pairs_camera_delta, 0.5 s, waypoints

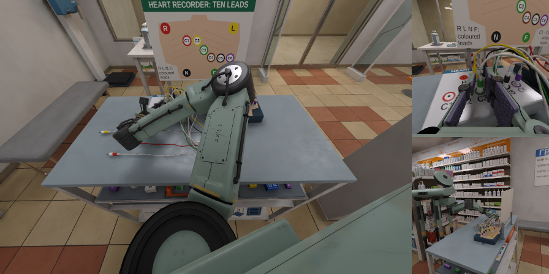R -192 -156 632, 25 -63 73, 97 17 -18, 19. Base. Camera 1342, 0 -64 -76

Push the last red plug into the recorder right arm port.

position x=-32 y=+30 z=-82 rotation rx=-9.4 ry=-6.6 rz=+13.3 grip=+29 | base forward=+0 left=+0 turn_left=+0.0
